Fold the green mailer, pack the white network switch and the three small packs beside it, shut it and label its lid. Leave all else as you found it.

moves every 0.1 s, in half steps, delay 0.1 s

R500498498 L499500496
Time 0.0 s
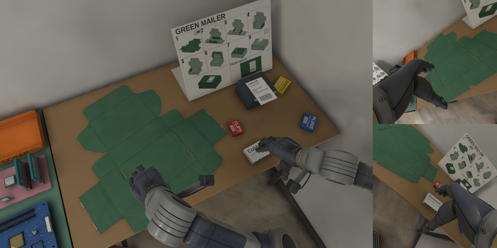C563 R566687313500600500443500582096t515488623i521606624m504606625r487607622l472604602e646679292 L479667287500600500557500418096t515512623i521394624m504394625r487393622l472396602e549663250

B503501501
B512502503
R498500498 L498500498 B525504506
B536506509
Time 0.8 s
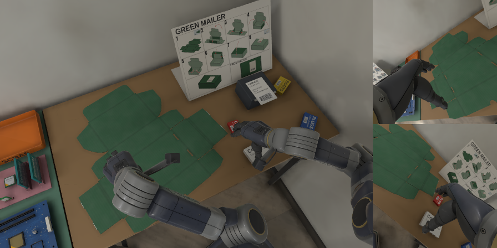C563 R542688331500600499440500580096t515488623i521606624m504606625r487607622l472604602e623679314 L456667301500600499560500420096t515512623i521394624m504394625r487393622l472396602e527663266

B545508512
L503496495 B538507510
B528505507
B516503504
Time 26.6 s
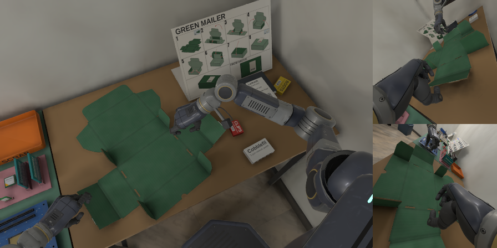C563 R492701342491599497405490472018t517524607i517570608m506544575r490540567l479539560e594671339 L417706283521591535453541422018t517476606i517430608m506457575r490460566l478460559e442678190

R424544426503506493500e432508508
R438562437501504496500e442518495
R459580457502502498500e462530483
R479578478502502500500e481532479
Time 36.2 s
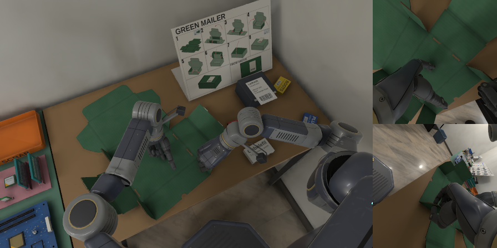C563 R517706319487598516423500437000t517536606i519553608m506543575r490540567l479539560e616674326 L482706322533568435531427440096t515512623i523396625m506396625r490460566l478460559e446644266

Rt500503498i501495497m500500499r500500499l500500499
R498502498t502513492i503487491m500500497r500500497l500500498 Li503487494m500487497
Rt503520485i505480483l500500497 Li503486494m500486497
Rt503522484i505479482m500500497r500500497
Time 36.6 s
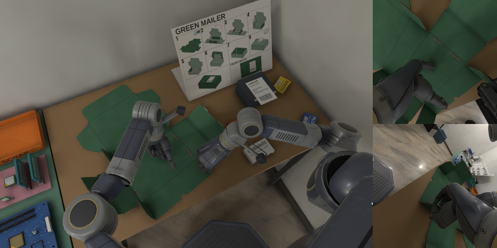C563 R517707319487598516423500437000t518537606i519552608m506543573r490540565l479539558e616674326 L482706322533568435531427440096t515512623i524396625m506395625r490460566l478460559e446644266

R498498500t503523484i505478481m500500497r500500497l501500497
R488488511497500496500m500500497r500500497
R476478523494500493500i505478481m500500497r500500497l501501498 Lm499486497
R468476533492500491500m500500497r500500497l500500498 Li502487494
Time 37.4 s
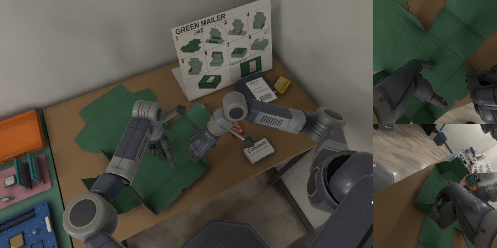C563 R509702327495600506423500437000t517538606i519551608m507544566r490540558l479540553e602668338 L482706322533569436532428439096t515512623i524390623m506392625r490460566l478460559e446643266

R464510544492500491500t504523483m500501498r499501499l500501499 Li501494497
R468520541492500491500 Lm499491498
R469528539490500492500 Li501497498
R473536536492500491500m500501499r500502499l500501499 Li500498499m499491499
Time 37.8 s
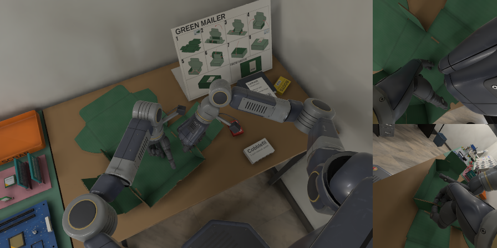C563 R502703335500600499423499436000t517538606i520551608m507545563r490541557l478541552e592665343 L482706322533569436532428438096t515512623i525389622m506391625r490460566l478460559e446643265

R478540531492500491500 L500516490496500499500i500500499m500492499
R489532517 L504520481509500506500i500503501
R498518502 L509522472523500514500i499505502e464500462
L512524467530500516500i499508504
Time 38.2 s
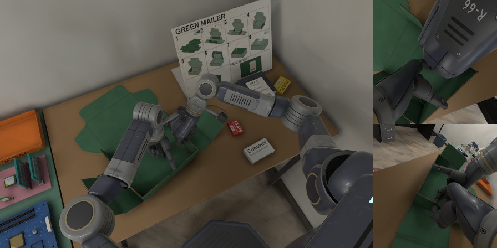C563 R497708341504600494423499437000t517537606i520551608m507545562r490543556l478542551e586665344 L483707322530576442535435432096t515512623i525392622m506395625r490460566l478460559e441643261

L512528467532500516500i499504502m499489498
L510532471532498516500i500500501
L509532474528498515500i500498499
L506526480516500509500i500496499
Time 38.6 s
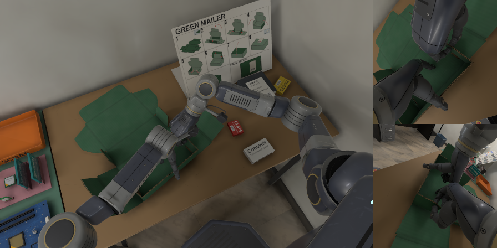C563 R497707341504600494423499437000t517537606i520551608m507545562r490543556l478542551e586665344 L485710318518592466543462418096t515514622i524397625m507392624r490460566l478460559e435643253

L502520489t499497501
Lm499495500
hold
Rt503518488i504483487 Li500506501m500503501
R502510500500498498500t501507496i501493496 L496516501493498495500t500499500m500507501
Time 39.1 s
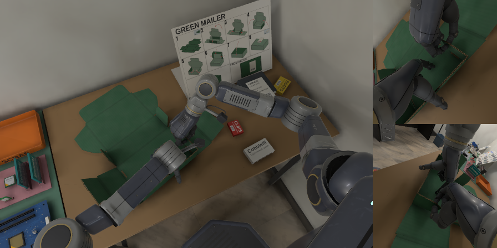C563 R497707341504600494423499437000t517537606i520551608m507545562r490543556l478542551e586665344 L485712317514595473544470415096t515512623i524394624m506391624r490460566l478460559e435643252

R500510502500496498500t500499500i500501500 L495516505493494495500m500508501e506502507
R501508504t500498500i500502500 L497516507493494495500t501491503i500504501m500506502
R499506506502496500500t500497500i500504500 L499516506493494495500t501473505i499512502m500512502r500500497l501500498
R499502506502496500500t501496500i500504500 L501514504t502468505i499513502m500513502
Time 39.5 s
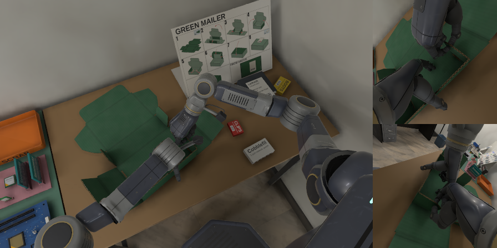C563 R497709342505600494424500435000t517536606i519553608m507545562r490543556l478542551e585665344 L484712320515595473546469417096t514512623i523402626m506399624r490460566l478460559e436643254

R498494509500496500500t500489500i499514500m500499505r500498504l500499504 L500514500493498497500t501480504i500507502m500507502r500500497l501500497
R493460516503498504500t500489500i498516500m500499506r500499503l500499503e495474513 L498514498t501496501i500498500m500499501r500500497
R485426526508500509500i498512500m500500506r500498507l501498506e494458520 Lt500505500i501496500m500493501r500500497l500500498
R459438551518500517500t500498500m500500506r500500504l500500503e483466516 Lt501505499i501495499m500493500r500500497l500500498
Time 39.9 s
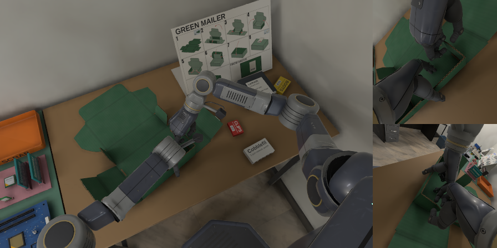C563 R496703345503600496425500434016t517525606i518567608m507544567r490542559l478540554e584660346 L485712320516595473547468418076t515498626i523409627m506407626r490460562l479460556e436643254

R436470574526500527500m500499505r500500504l500500503e469484508 Lt500506499i501494499m500492500r500500497l500500498
R424488587531500530500m500499504r500500502l500500502e466494503 Lt500505499i501493499m500491500r500499498l500499498
R426492587528500529500r500500502e460494502 Lt500504499i501492499r500498499l500499499
R439506572513500512500m500500501 Lt500502499m500490499r500498501l500500501
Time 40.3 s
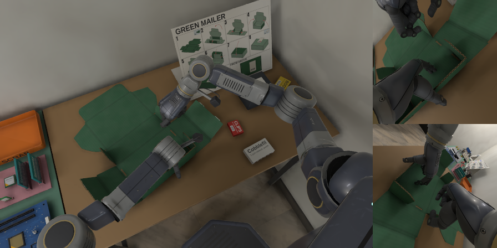C563 R482696362484598515426498433018t517524606i517570608m507544573r490541564l478540558e576657348 L485712320516595473547468418085t515507624i523409628m506406626r490460559l479460553e436643254

R452522557496500493500r500499501l501500501 Lt500502500i501491498r500499502l500500502
R460528545491500486500r500499501 Lr500500503l500501503
R475518526494500491500 Lt500501500m500491500
Rr500500501 Lr500501502
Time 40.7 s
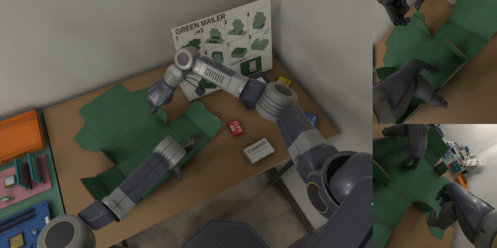C563 R472699373488598513426500433018t517524606i517570608m507544574r490540565l479540559e559652347 L485712320516595473547468418090t515512623i523409628m506405625r490459562l478460556e436643254

Rl500499501 Lt500498501l501500501
Lt500491503i501495499m500495501
Lt500482504i501500499m500500501r500499499l501500499
Lt500472505i500505500m500505501r500500497l500500498
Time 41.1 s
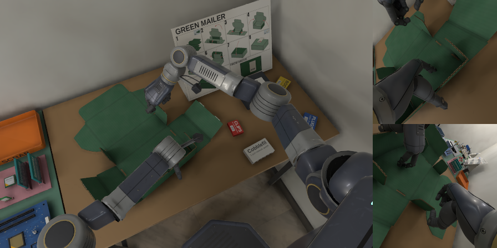C563 R472700373488598513426500433018t517524606i517570608m507544574r490540566l479539560e559652347 L485712320516595473547468418089t515510624i523408628m506405625r490460563l479460557e436643254

R498502500 Lt500478504i500504500m500503501
R498504500 Lt500489502i500497499m500500501r499500497l500499498
R498502500 Lt500499500i501494497m500499500r499500497l501499498
Lt500503499i501492497m500497500l501499498
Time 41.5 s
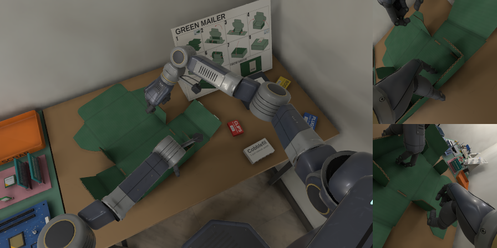C563 R471700374488598513426500433018t517524606i517570608m507544574r490540566l479539560e559652347 L485712320516595472547468418069t515495627i523415629m506408626r490459560l479460554e436643254

Lt500505499i501492497m500495500r500499498l500499498
Lt500506499i501492498m500494500
Lt499506499i501492499m500493501r500499500
Lt499504499i501492499r500500502l500501502
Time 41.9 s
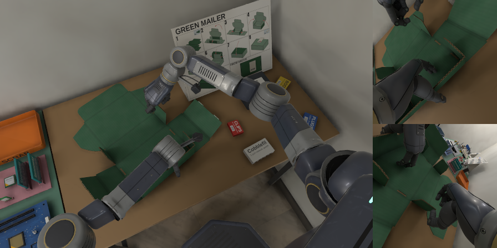C563 R471700374488598513426500433018t517524606i517570608m507544574r490540566l479539560e559652347 L485713320516595472547468418078t516502626i523412626m506407625r490459557l478459552e436643255

Lt499502500r500500503
Lt499501500m500493501r500500503l501501503
Lt499501500i500493500r500500503l501501503
Rt500502500i500498500 Li500493499
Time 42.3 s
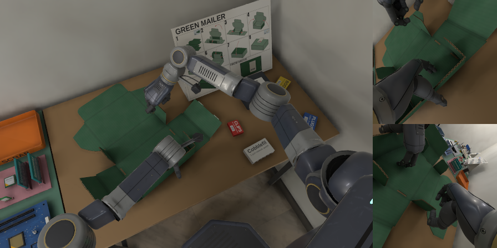C563 R471700374488598513426500433018t517524606i517570608m507544574r490540566l479539560e559652347 L485712320516595472547468418084t515507625i523410626m506406625r490459561l479460555e436643255

R496512503t500504500i500495500 Lr500501502l500500502
R493526507 Lr500501502
R492532510t500503500i501495500 Ll500500501
R492530512500498498500t500502500i501495500
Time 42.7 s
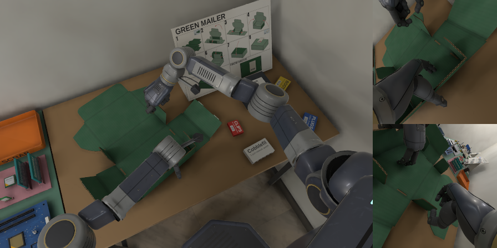C563 R471704375488598513426500433012t517528606i517565608m507544574r490540566l479539560e556653346 L485712320516595473547468418085t515508624i523409626m506406625r490460563l478460557e436643254

R493520507t500502500i501495500 Lt499500500r500500501
R496508501t500502500i500495500
Rt500503500i500495500 Ll500500501
R500500498t500504500i500495500 Lt500499500
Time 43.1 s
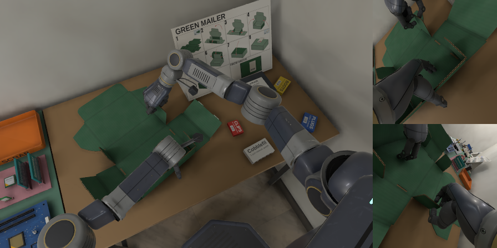C563 R469707376489599512426500432006t517530606i518559608m507544574r490540566l479539560e553653345 L485712320516595473547468418087t515509624i523409626m506406625r490460564l478461558e436643254

Rt500504500i501495500
Rt500504500i501495500
Rt500503500i501495499
R498502498t500503500
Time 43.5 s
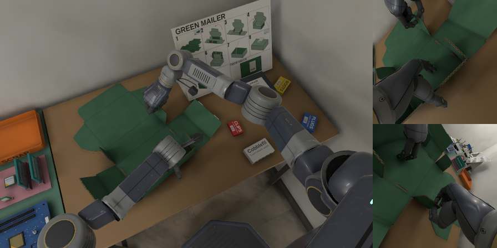C563 R469707376489599513426500432000t517535606i519553608m507544574r490540566l479539560e553653345 L485712320516595473547468418087t516509624i523409626m506406625r490460564l478461558e436643254

Rt500501500i500499500
Rt501506496i501494496m500500499r500500499l500501499
Rt502515490i503486490m500500497r500500497l501500497
Rt503522484i505479482
R500500498i505479483m500500497r500500497l501500497
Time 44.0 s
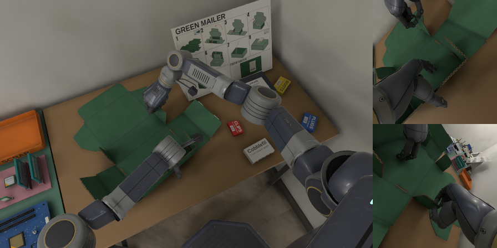C563 R469707376489599512426500432000t518537605i519552607m507544572r490540564l479539558e552653344 L485712320516595473547468418087t516509624i523409626m506406625r490460564l478461558e436643254

R502500498502500502500t503523485i505478483m500500497r500500497l501500497
R508492490507500507500m500500497r500500497
R516482480513500516500t503523484i505478482m500500497r500500497l500500498e578526513
R527480470517502521500i505478480m500500497r500500497l500500498e598534511
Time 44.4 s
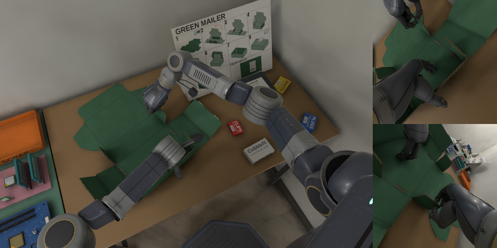C563 R469706374484597516427500432000t518538606i519551609m507544568r490540561l480539555e561656346 L485712320516595473547468418087t516509624i523409626m506407625r490460564l478461558e436643254

R532480465519502525500
R535486460520500527500m500500497r500501498l500501498
R536490458520500527500
R538498456520502527500
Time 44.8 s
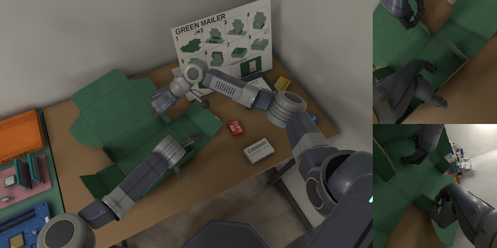C563 R475702369466589531426495433000t517538606i519551609m507544565r491540558l479540552e582666344 L485712320516595473547468418087t515510624i523409626m506407625r490460564l478461558e436643254

R538506456520502527500m500501498r499501499l500501499e581558455
R536516456519500525500e572560444
R534522458519502525500e563566430
R533530461520502527500r500501499l500501499e556570413
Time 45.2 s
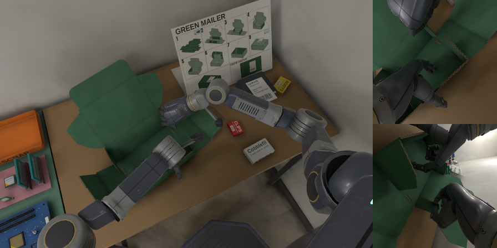C563 R482702361450575544426491433000t516538606i519551609m507545563r490541557l478541551e598679332 L485712320516595473547468417087t515510624i523409626m506406625r490460564l478461558e436643254

R529536463522502526500
R521534473524504526500
R509524486528504527500
R501518494528504525500
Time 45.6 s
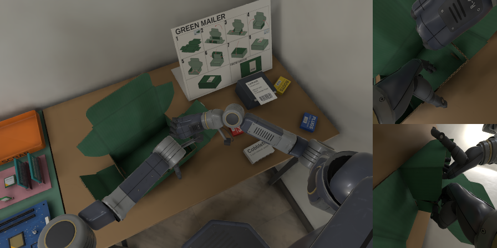C563 R487706355438554557427487433000t516538606i519551609m507545563r490542556l478542551e605693310 L485712320516595473547468418088t515510624i523408626m506406625r490460564l478461558e436643254

R495516495524504520500
R493514497517504513500
Lt500497501i500498500m500497501
Lt500497501i500492500m500494501
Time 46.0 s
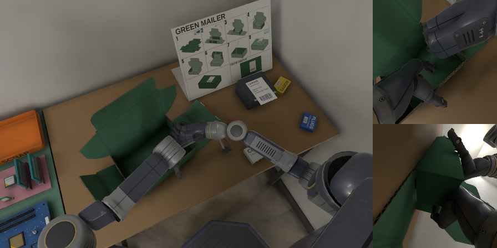C563 R486706355434537565426486434000t516538606i519551609m507545563r490542556l478542551e603697301 L485712320516595473547468417087t515509624i523408626m506406625r490460564l478461558e436643254

Lt500499500i500490499m500492500r500500502l501500501
Lt500499500i500488498m500491500
Lt499499500i501487498m500491500r500500501
L494500501t500505499i500483496m500483499
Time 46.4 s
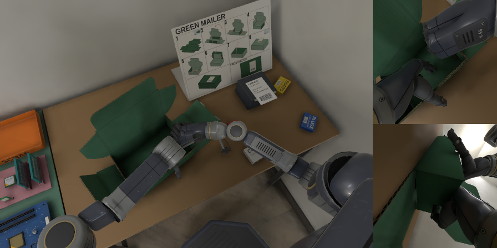C563 R486706354434538565426487434000t516538606i519551609m507545563r490542556l478542551e603697302 L485712320516595473547468417086t515507624i523407627m506405625r490460566l479461559e436643254

R496516501 L491476508494502499500t500506499i501481495m500481499
L497438505m500482498
R498518500 L509400492498502498500i500499500m500498500e494448501
L495400476502512500500i500504502m500506501e479444478
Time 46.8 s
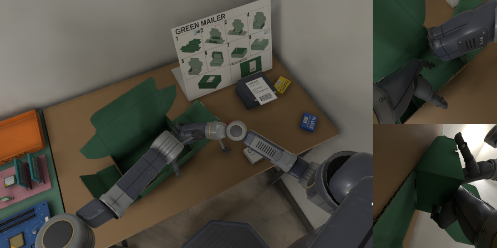C563 R486706354434538565427487433000t516538606i519551609m507545563r490542556l478542551e604697301 L485703320516594470546466418096t515512623i524389622m506385624r490460566l479461559e436637255

L466426464508530500500m500508501e462462442
L440452455513546502500e448484406
L422466448515556501500e450500386
L416472448515560501500e455510370
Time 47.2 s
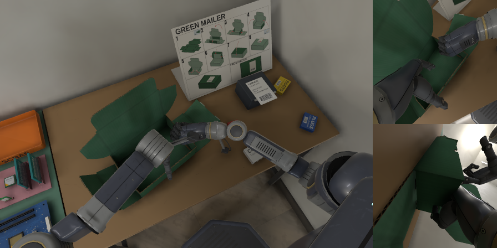C563 R486706354434538565427487433000t516538606i519551609m507545563r490542556l478542551e604697302 L476688312508596474524473407096t515512623i524396625m506393625r490460566l479461559e426632237

L416474448517562503500e469516369
L415478446516560501500
L411482445514556499500
L403488442512552498500
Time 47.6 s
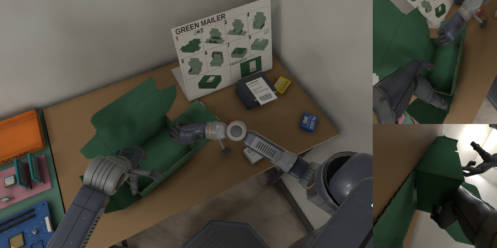C563 R486706354434538565426487434000t516538606i519551609m507545563r490542556l478542551e604697302 L457683301499599485481485403096t515512623i524396625m506393625r490460566l479461559e422638210

L398496439510550498500e512538420
L396500440507548496500e514532438
L396500440507548494500e511522463
L396500440507548494500e507514482
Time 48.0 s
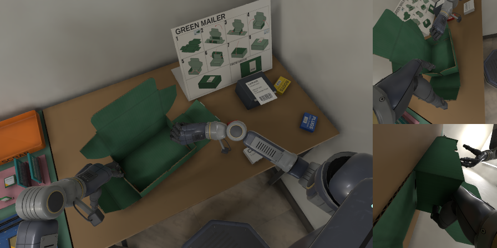C563 R486706354434538565426487434000t516538606i519551609m507545563r490542556l478542551e604697301 L434682288498600494447494415096t515512623i524396625m506393625r490460566l479461559e424645196

L396500440509548496500e502506498
L424500456507536496500e499498504
L468500482e497496507
L496500499
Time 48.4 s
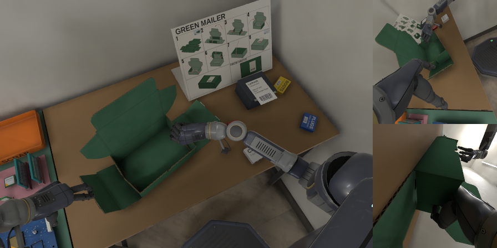C563 R486706354434538565426487434000t516538606i519551609m507545563r490542556l478542551e604697301 L416682277501600501425502434096t515512623i524396625m506393625r490460566l479461559e425646195

hold
hold
L500500502
hold
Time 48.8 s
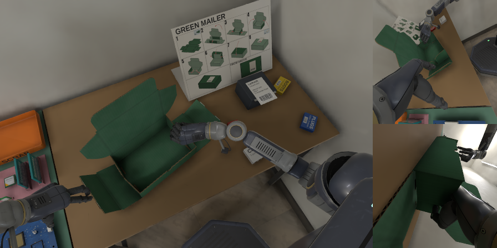C563 R486706354434538565426487434000t516538606i519551609m507545563r490542556l478542551e604697302 L416682277500600500425501434096t515512623i524396625m506393625r490460566l479461559e425646195

hold
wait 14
R498518500507500505500 L490526492505502493500t500488501i500506500m500507500
R498518500509500506500 L480556484511502485500t500483501i500512500m500512500
L485578489518500480500t500485501i500512500m500512500
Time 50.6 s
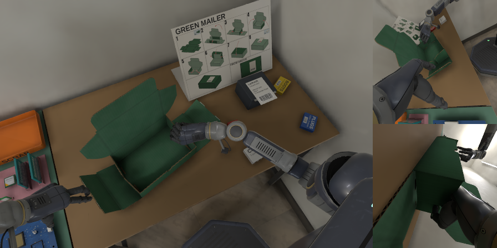C563 R486706354434538565426486434000t516538606i519551609m507545563r490542556l478542551e603698301 L414685276504600503424505435092t515506624i524400626m506397625r490460566l479461559e426651195

R496520499509500506500 L498580500520500480500t500487500i500511500m500512500e520558498
L520542518512500487500t500493500i500506500m500512500
L539498533t500494500i500505500m500511500
R500522500507498505500 L548478543500500500500i500505500m500505500
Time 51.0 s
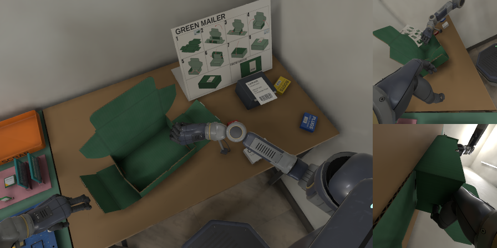C563 R486706354435536566426487434000t516538606i519551609m507545563r490542556l478542551e603698301 L416697278516598514426521436063t515491624i524413625m506413625r490460566l479461559e429659195

L548476543t500496500i500502500
L547476541t500488499i500506500m500503499r500500498l500500498
L547476541t501480498i499509500m500508499r500500497e495492513
L547476541496500503500t500503500i500501500m500500501r500500501l500500501e491484516
